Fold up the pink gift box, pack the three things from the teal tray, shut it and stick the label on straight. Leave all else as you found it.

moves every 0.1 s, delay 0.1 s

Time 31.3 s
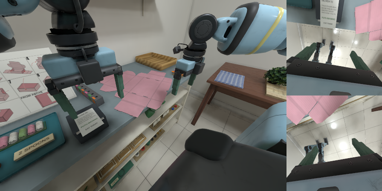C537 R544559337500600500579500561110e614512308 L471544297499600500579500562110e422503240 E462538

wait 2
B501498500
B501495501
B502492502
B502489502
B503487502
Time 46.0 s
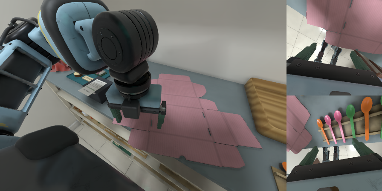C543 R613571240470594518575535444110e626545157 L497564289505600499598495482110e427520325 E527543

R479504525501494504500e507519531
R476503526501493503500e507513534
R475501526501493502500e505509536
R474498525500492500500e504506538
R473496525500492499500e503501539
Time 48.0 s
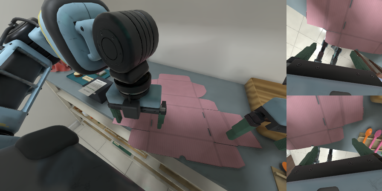C543 R573565275493600501598507481110e625533219 L497564289504600499598496482110e427520325 E527543

hold
hold
hold
R500517499 L500517500
R500534499501500500500 L501534500
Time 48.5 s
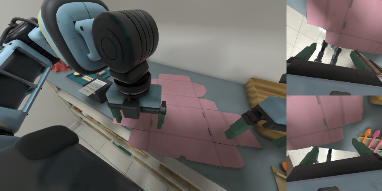C543 R572565275496600501598505482110e624531220 L497565289505600500598495482110e427520325 E527543

R501541499 L502541500
R501540499 L502540499
R501539499e503516495 L501538499500501500500
R501536499 L501535500
R501528499 L501528499
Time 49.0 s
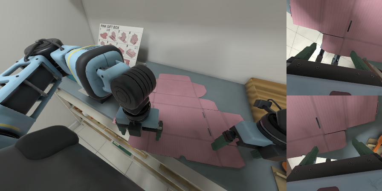C543 R572587275496600501598505482110e626541218 L498587289504600499598496481110e428531328 E527543

R500519499 L500519499
R500509500 L500509500
hold
hold
R500507500500500502500
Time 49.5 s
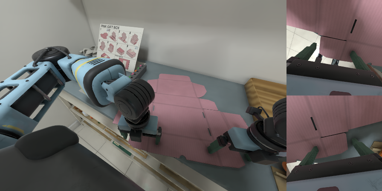C543 R573592275498600501598503482110e626544218 L498593289505600499598495481110e429537329 E527543

hold
R500506500 L500502501499500501500
R499505500 L499501501499500496500
R499504501 L500499501499500492500
R495503501 L503498500499500494500
R491502502 L508499499
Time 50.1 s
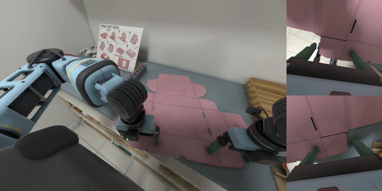C543 R573592275498600501598502481110e626544218 L498593289513599498597487481110e424538328 E527543

R488502502 L510500498e511497502
R488501502 L509500499e512495501
R492500502 L506499500
R495499501 L504498500
R495495501 L504494499
